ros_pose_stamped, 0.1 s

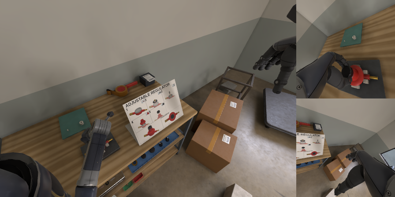R 481 -258 576, 0 0 -100, 100 0 0, 96, tips 15 -12 123, 21 106 124, 4 106 125, -13 107 122, -28 104 102. L 387 381 117, -1 -1 -100, -14 -99 1, 33, tips 15 -23 124, 24 -71 125, 7 -72 125, -10 -42 56, -22 -42 51. Base. Head 12 44. Camera 114 16 780, 70 15 -70, 21 -98 0
right_pose: {position: {x: 0.4809, y: -0.2576, z: 0.5763}, orientation: {x: -0.707, y: -0.707, z: 0.000, w: 0.001}}
right_gripper: {position: 0.0960}
right_thumb: {thumb_x: 0.0149, thumb_y: -0.0120, thumb_z: 0.1231}
right_index: {index_x: 0.0211, index_y: 0.1056, index_z: 0.1242}
right_middle: {middle_x: 0.0039, middle_y: 0.1063, middle_z: 0.1253}
right_ring: {ring_x: -0.0125, ring_y: 0.1067, ring_z: 0.1216}
right_little: {little_x: -0.0281, little_y: 0.1044, little_z: 0.1022}
left_pose: {position: {x: 0.3865, y: 0.3811, z: 0.1169}, orientation: {x: 0.997, y: -0.072, z: -0.002, w: 0.004}}
left_gripper: {position: 0.0334}
left_thumb: {thumb_x: 0.0153, thumb_y: -0.0228, thumb_z: 0.1241}
left_index: {index_x: 0.0239, index_y: -0.0705, index_z: 0.1251}
left_middle: {middle_x: 0.0066, middle_y: -0.0718, middle_z: 0.1253}
left_ring: {ring_x: -0.0097, ring_y: -0.0421, ring_z: 0.0561}
left_little: {little_x: -0.0219, little_y: -0.0417, little_z: 0.0505}
base: {forward: 0.0000, left: 0.0000, turn_left: 0.000}
head: {pan: 0.211, tilt: 0.769}

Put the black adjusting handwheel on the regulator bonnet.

right_pose: {position: {x: 0.4807, y: -0.2573, z: 0.5764}, orientation: {x: -0.707, y: -0.707, z: 0.000, w: 0.001}}
left_pose: {position: {x: 0.3865, y: 0.3804, z: 0.1148}, orientation: {x: 0.963, y: -0.269, z: 0.001, w: 0.002}}
left_gripper: {position: 0.0190}
left_thumb: {thumb_x: 0.0175, thumb_y: -0.0528, thumb_z: 0.1141}
left_index: {index_x: 0.0219, index_y: -0.0561, index_z: 0.1213}
left_middle: {middle_x: 0.0062, middle_y: -0.0562, middle_z: 0.1201}
left_ring: {ring_x: -0.0098, ring_y: -0.0423, ring_z: 0.0560}
left_little: {little_x: -0.0212, little_y: -0.0409, little_z: 0.0511}
